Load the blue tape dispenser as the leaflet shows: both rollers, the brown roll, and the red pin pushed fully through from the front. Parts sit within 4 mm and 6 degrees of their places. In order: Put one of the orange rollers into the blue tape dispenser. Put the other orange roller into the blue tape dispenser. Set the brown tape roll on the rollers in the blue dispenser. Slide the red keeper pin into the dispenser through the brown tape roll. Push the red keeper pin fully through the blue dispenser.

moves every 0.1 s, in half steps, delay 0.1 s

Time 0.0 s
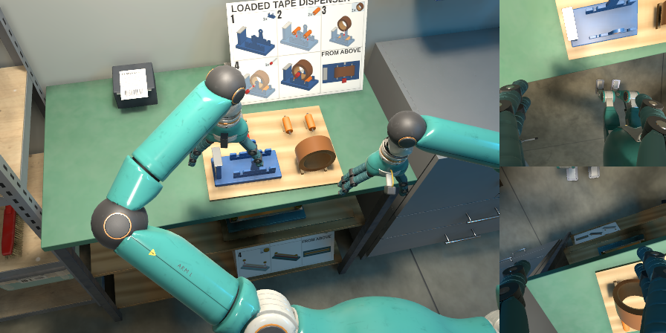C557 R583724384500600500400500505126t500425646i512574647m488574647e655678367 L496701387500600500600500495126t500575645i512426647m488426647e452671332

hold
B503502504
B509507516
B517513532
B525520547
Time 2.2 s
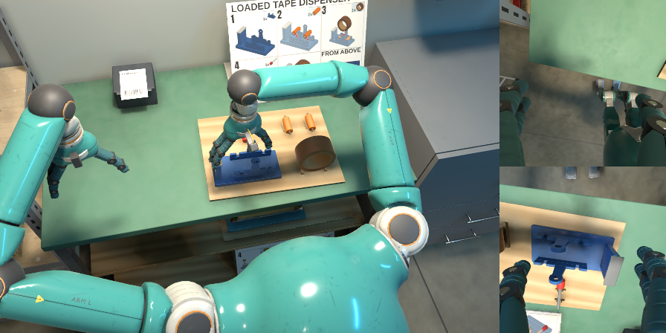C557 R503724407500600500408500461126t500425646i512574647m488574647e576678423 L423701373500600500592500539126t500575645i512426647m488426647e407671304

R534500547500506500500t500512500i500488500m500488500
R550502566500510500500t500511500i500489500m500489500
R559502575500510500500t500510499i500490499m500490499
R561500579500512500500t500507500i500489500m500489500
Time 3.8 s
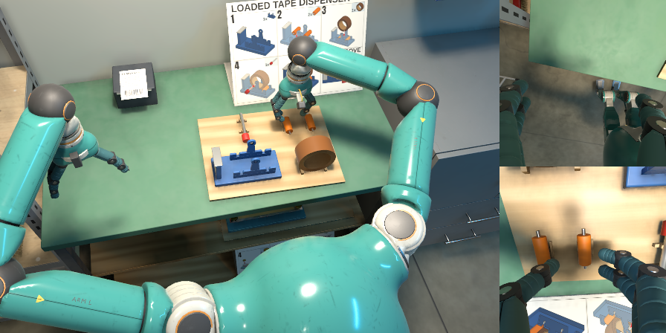C557 R538741455500600500402500481042t500466646i512526647m488526647e607691425 L423701373500600501592499539126t500575645i512426647m488426647e407671304

Rt500507498i500493498m500493498
Rt500505500i500499500m500499500
R498502500t500508498i500496499m500496499
R498518500500498500500t500502501i500502501m500502501
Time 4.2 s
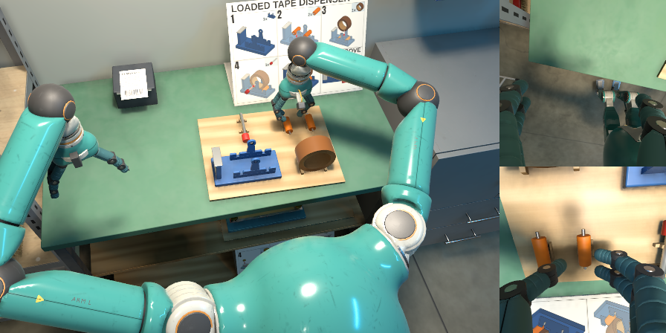C557 R538741455500600500402500482031t500474645i512522646m488522646e607691425 L423701373500600500592500539126t500575645i512426647m488426647e407671304

R496534498
R498536498t500499501
R498530500
R500526500i500501500m500501500
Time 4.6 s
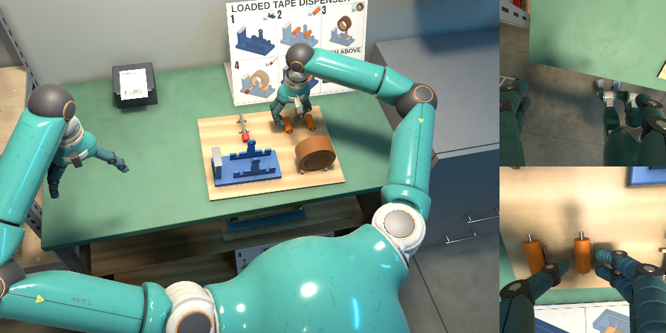C557 R538748455500600500402500481031t500475646i512523647m488523647e607694426 L423701373500600500592500539126t500575645i512426647m488426647e407671304

R500524500
R500514500
hold
R500500500
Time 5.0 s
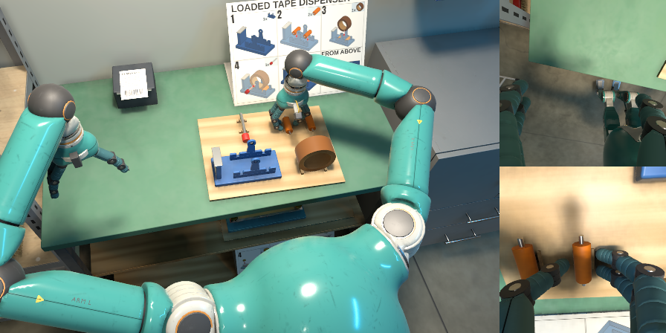C557 R538752454500600500402500481032t500475646i512524647m488524647e607696426 L423701373500600500592500539126t500575645i512426647m488426647e407671304

hold
Rt500505500i500495500m500495500
Rt500506500i500494500m500494500
Rt500506500i500494500m500494500
Rt500506500i500494500m500494500
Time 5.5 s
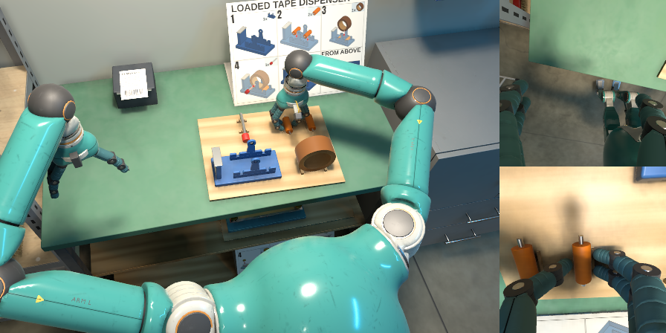C557 R538752455500600500402500481021t500480646i512519647m488519647e607696426 L423701373500600500592500539126t500575645i512426647m488426647e407671304

Rt500506500i500494500m500494500
Rt500502499i500498499m500498499
Rt500508496i500494497m500494497
Rt500514494i500490496m500490496
R500496500t500517492i500487495m500487495
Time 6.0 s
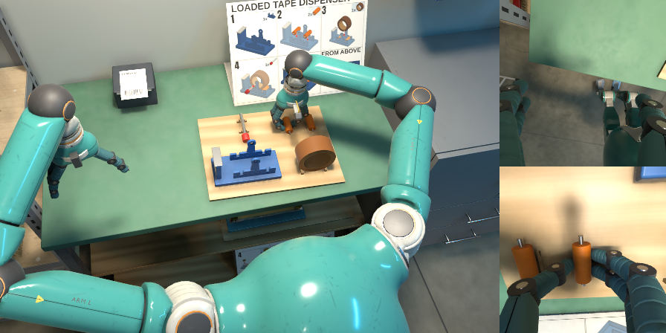C557 R538752455500600500402500481017t500482646i512517647m488517647e607696426 L423701373500600500592500539126t500575645i512426647m488426647e407671304

R500478500t500516493
R500454500
R500428498500500504500e501464492
R496410494499500508500
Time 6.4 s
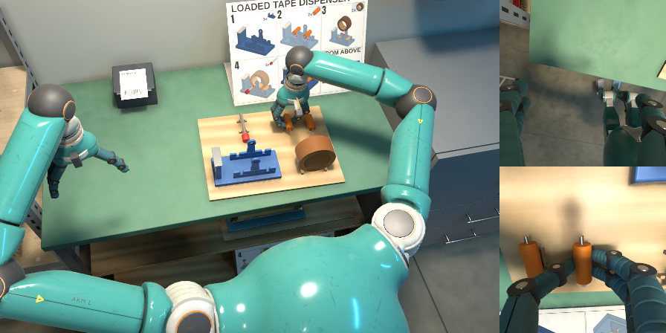C557 R538745454499600500402499481016t500483645i512517647m488517647e607692425 L423701373500600500592500539126t500575645i512426647m488426647e407671305

R484408481499500508500
R473418466499500508500
R456442450499500508500
R444468437497500508500
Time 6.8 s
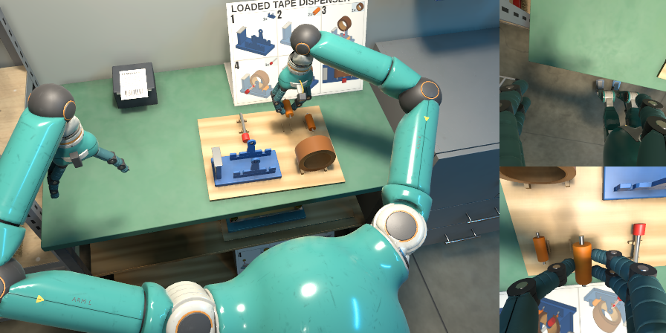C557 R533726449493600500402493481016t500483645i512517647m488517647e605685424 L423701373500600500592500539126t500575645i512426647m488426647e407671305

R438486429497500508500
R436496429499500508500e470488503
R436502427499500508500e466488503
R435502425497500508500e464492503
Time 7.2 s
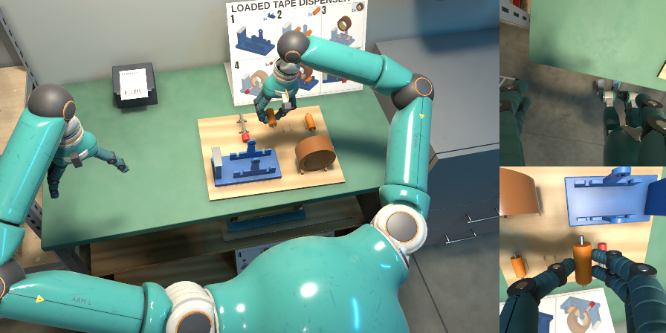C557 R519723433487599498403487481016t500483645i512517647m488517647e598683425 L423701373500600500592500539126t500575645i512426647m488426647e407671304

R436504427497500508500
R440504431499500508500
R453508448499500508500
R469516465
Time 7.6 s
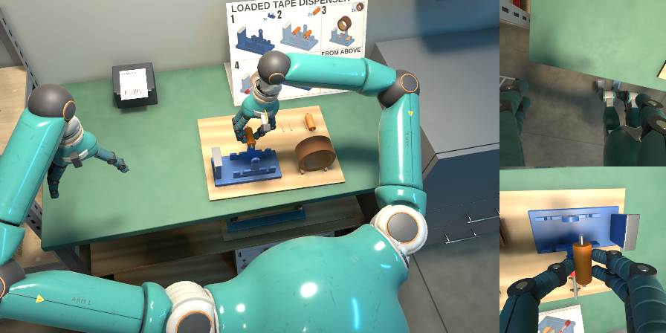C557 R506724418481598497404481481016t500483645i512517647m488517647e590683425 L423701373500600500592500539126t500575645i512426647m488426647e407671305

R485514483
hold
hold
hold
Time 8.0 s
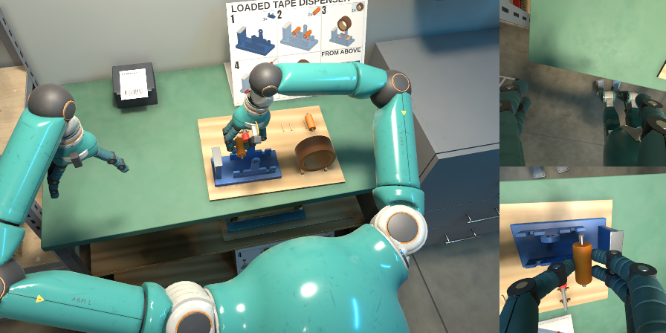C557 R503726414480598497404480482016t500483645i512517647m488517647e588683426 L423701373500600500592500539126t500575645i512426647m488426647e407671305

R502514502
R502528502
R500542502
R500548500e506518505
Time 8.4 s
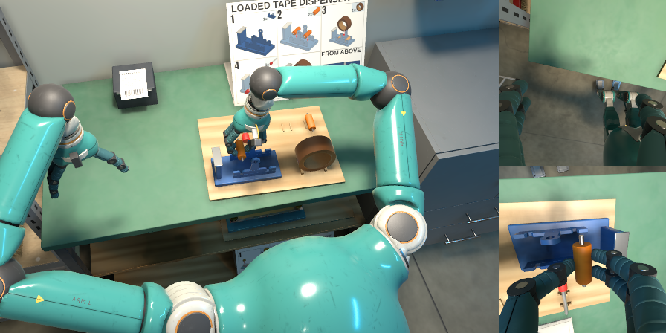C557 R503732415480598496404479482016t500483645i512517647m488517647e589686427 L423701373500600500592500539126t500575645i512426647m488426647e407671305

R500550500e508518505
R500544500e506520505
R500538500e500516504
R500528500
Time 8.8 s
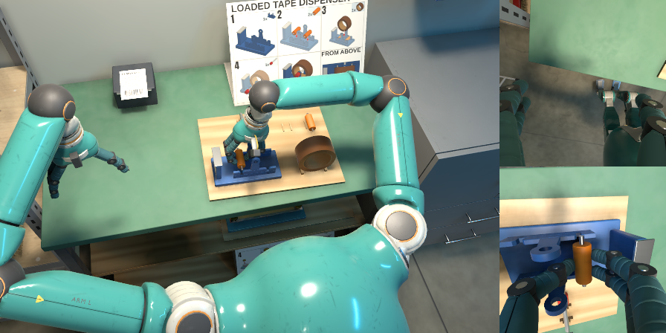C557 R503742415480598496404480482016t500483645i512517647m488517647e589690428 L423701373500600500592500539126t500575645i512426647m488426647e407671304

R500524500
R500524500
R500514500
hold
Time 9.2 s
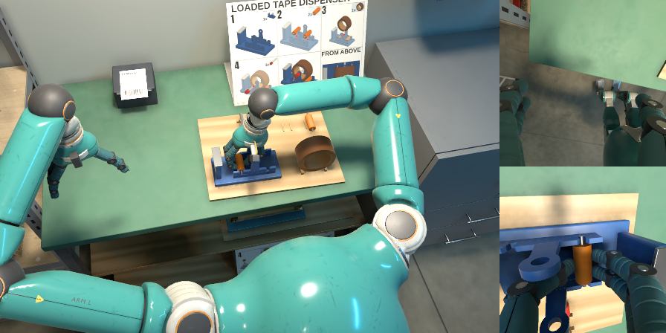C557 R503746415480598496404480481016t500483645i512517647m488517647e589692428 L423701373500600500592500539126t500575645i512426647m488426647e407671304

hold
R500500500t500511496i500490497m500490497
R500502500t500504499i500496499m500497499
Rt500499500i500501500m500501500
R500494500t500498500i500502500m500502500
R500476500t500497500i500503500m500503500
R500452500t500496500i500504500m500504500
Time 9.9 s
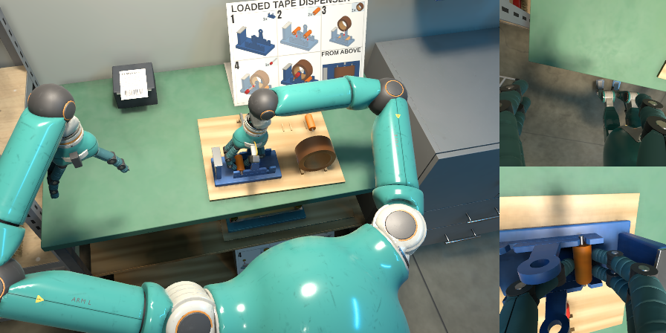C557 R503745415480598496404480481021t500481646i512519647m488519647e589691428 L423701373500600500592500539126t500575645i512426647m488426647e407671304

R500432500t500495500i500505500m500505500
R502420502
R515418513e511464489
R532426525500500498500t500499500e523466488
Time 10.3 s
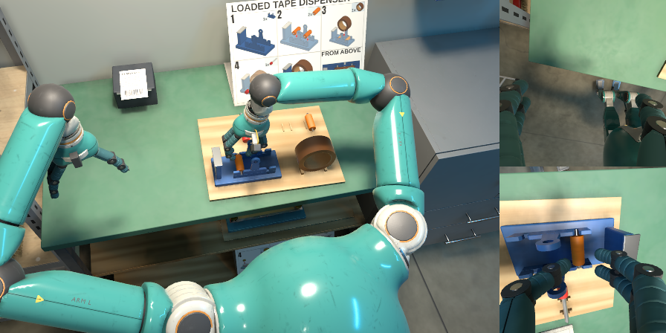C557 R504730415480598496404479481030t500476646i512523647m488523647e590684426 L423701373500600500592500539126t500575645i512426647m488426647e407671304

R554458544499500494500e539482491
R569488558501500492500
R578504566501500490500
R580506565503500490500
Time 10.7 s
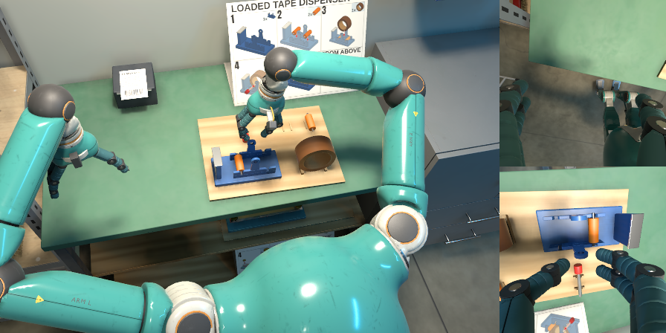C557 R516723426484599497403484481031t500475646i512524647m488524647e600683424 L423701373500600500592499539126t500575645i512426647m488426647e407671304

R580504565503500490500
R580504563503500490500e547502488
R578504564501500490500e539502489
R578504566501500490500e535502489
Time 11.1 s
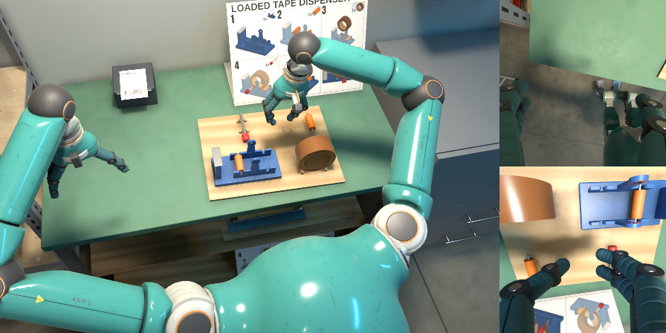C557 R534724440491600498402491481031t500475646i512524647m488524647e610684422 L423701373500600500592499539126t500575645i512426647m488426647e407671304

R578510564503500490500
R573516560503502490500
R561542551501502492500
R545566538502500496500
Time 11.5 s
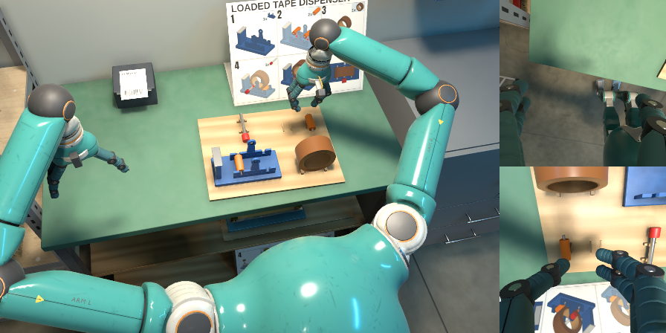C557 R550727454498600500402498482031t500475646i512524647m488524647e617687421 L423701373500600500592500539126t500575645i512426647m488426647e407671304

R526574522502500498500
R509564507
R500538500
hold
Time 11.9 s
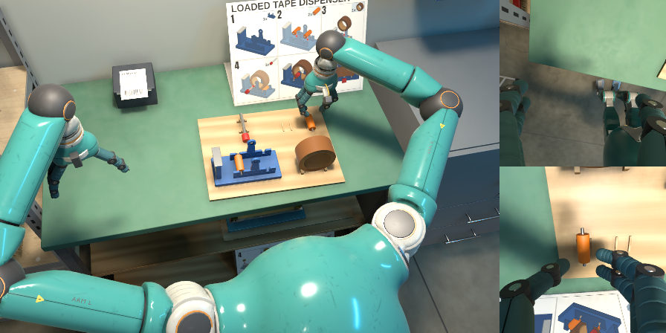C557 R555741458500600500402500482031t500475646i512524647m488524647e620692421 L423701373500600500592500539126t500575645i512426647m488426647e407671304

hold
hold
hold
R500518500
R498534500500498500500
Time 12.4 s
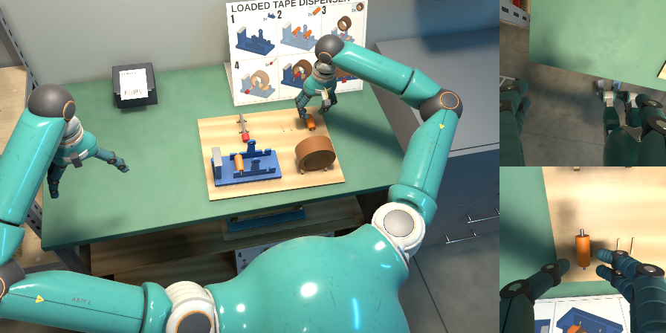C557 R555742458499600500402499482031t500475646i512524647m488524647e620692421 L423701373500600500592500539126t500575645i512426647m488426647e407671304

R500536500e500508502
R500530500e502504500
R500526500e502504500
R500524500
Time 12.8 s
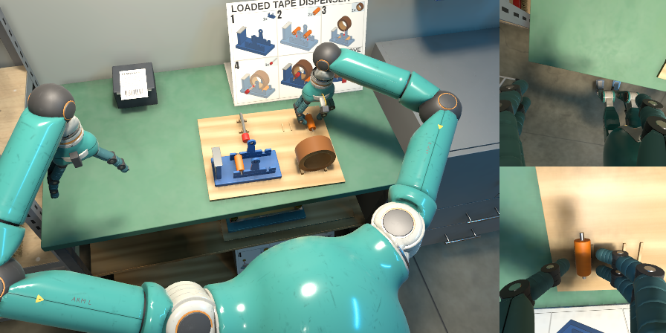C557 R555749458500600500402500481031t500475646i512524647m488524647e621694421 L423702373500600500592500539126t500575645i512426647m488426647e407671304

R500514500
hold
hold
hold
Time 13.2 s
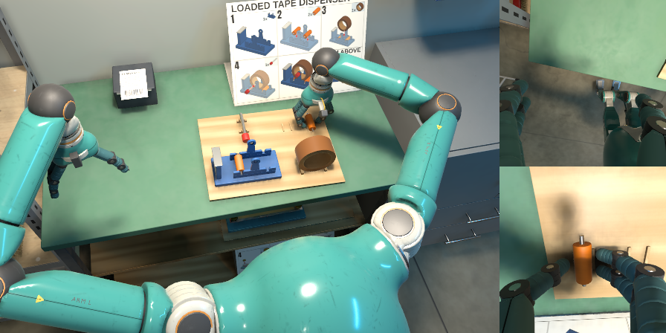C557 R555752458500600500402500481031t500475646i512524647m488524647e621695421 L423701373500600500592500539126t500575645i512426647m488426647e407671304

Rt500505500i500494500m500494500
hold
Rt500505500i500494500m500494500
Rt500505500i500494500m500494500
Rt500505500i500494500m500494500
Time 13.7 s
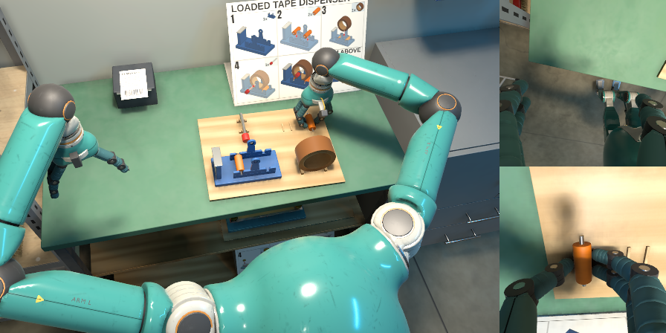C557 R555752458499600500402500481020t500481646i512518647m488518647e621695421 L423701373500600500592500539126t500575645i512426647m488426647e407671304

Rt500501499i500498499m500498499
Rt500507497i500494497m500494497
Rt500513495i500490496m500490496
Rt500517493i500487495m500488495
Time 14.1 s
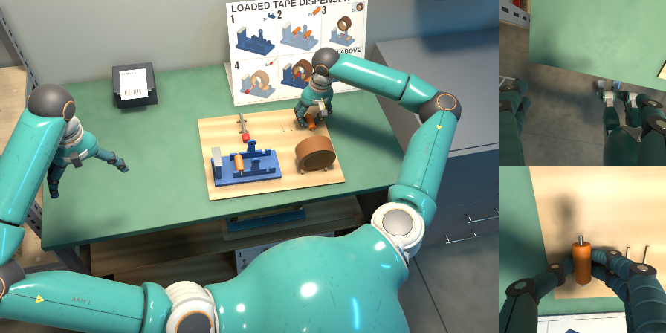C557 R555752458499600500402500481017t500482645i512517647m488517647e621695421 L423701373500600500592500539126t500575645i512426647m488426647e407671304

hold
R500488500m500487495
R500466500i500486495
R500440500500500502500
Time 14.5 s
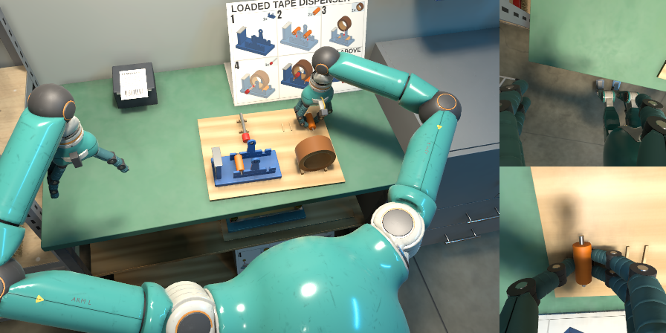C557 R555749458499600500402500481016t500483645i512517647m488517646e621694421 L423701373500600500592500539126t500575645i512426647m488426647e407671304

R500418498499500506500
R491408489499500508500
R480410476499500508500
R464430459499500506500e488470497
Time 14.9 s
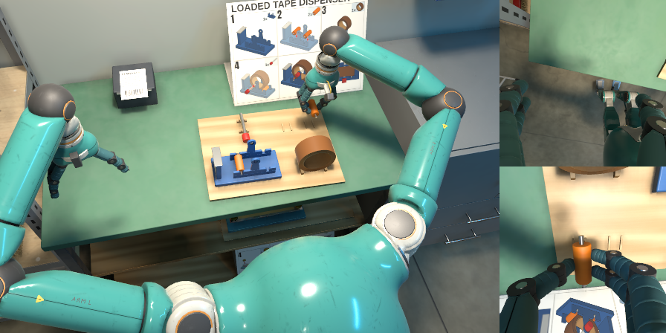C557 R553730455494600500402494481016t500483645i512516647m488517646e620688420 L423701373500600500592500539126t500575645i512426647m488426647e407671304

R449454442499500508500
R440476431499500508500
R438492427497500508500
R438500427497500508500
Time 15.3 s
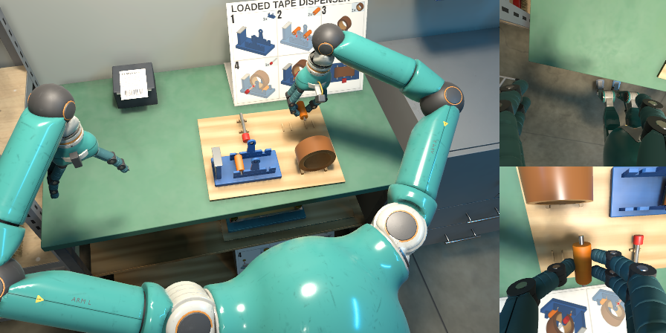C557 R541723441488599498402488481016t500483645i512516647m488517646e617685420 L423701373500600500592500539126t500575645i512426647m488426647e407671304

R435502425497500510500e478492506
R436502427499500508500
R438502427499500508500
R446508436497498508500
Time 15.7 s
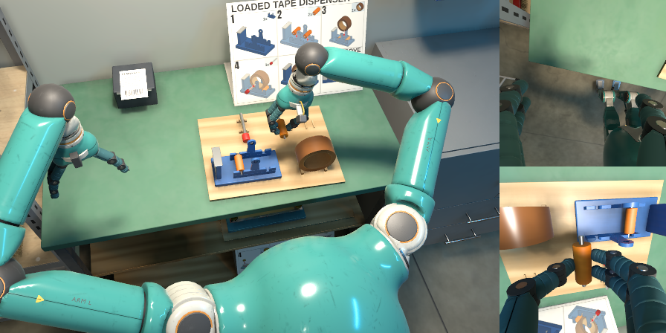C557 R526724424482598498403482481016t500483645i512516647m488517646e610683422 L423701373500600500592500539126t500575645i512426647m488426647e407671305

R462516457
R478516476498500504500
R491508491
hold
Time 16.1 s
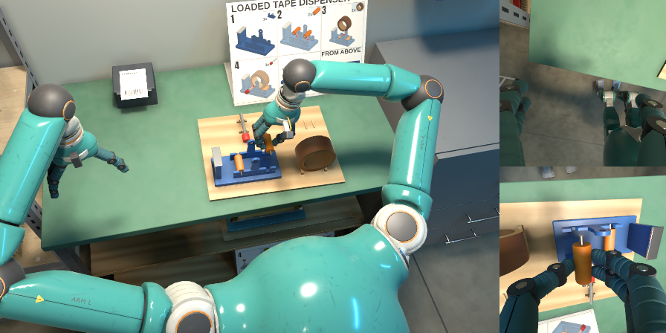C557 R521726418479598496404479481016t500483645i512516647m488517646e606684423 L423701373500600500592500539126t500575645i512426647m488426647e407671305

hold
R500514502
R500530502
R500542502e504510502
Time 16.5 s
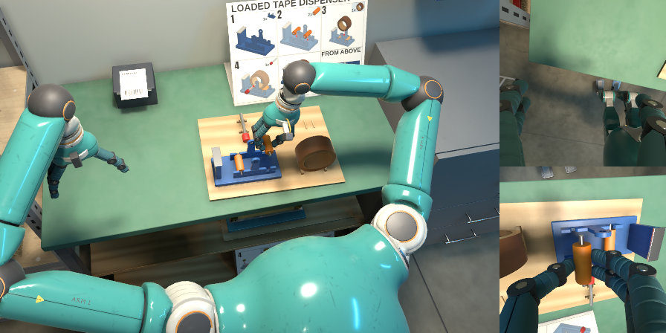C557 R521730418479598496404479481016t500483645i512516647m488517646e607686424 L423701373500600500592500539126t500575645i512426647m488426647e407671304

R500548500
R500548500
R500544500
R500536500
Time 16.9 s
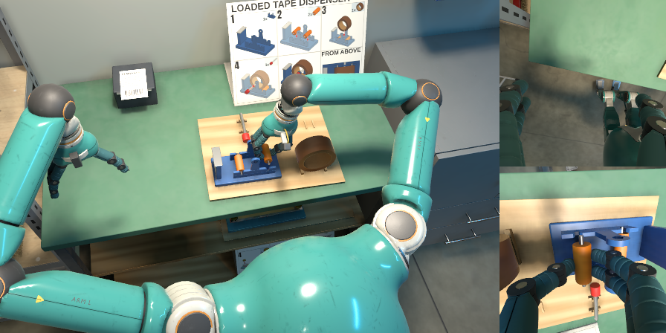C557 R521740418479598496404479481016t500483645i512516647m488517646e608689425 L423701373500600500592500539126t500575645i512426647m488426647e407671304

R500530500
R500526500
R500522500
R500514500
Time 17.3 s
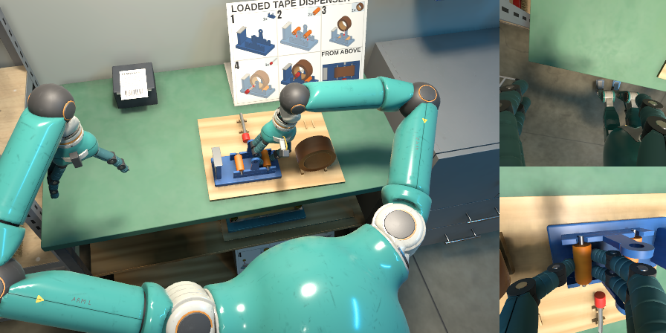C557 R521746418479598496404479481016t500483645i512516647m488517646e608692425 L423701373500600500592500539126t500575645i512426647m488426647e407671304

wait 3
Rt500508497i500493498m500493498
R500500500t500501500i500499500m500499500
Rt500499500i500501500m500502500
R500496500t500498500i500503500m500503500
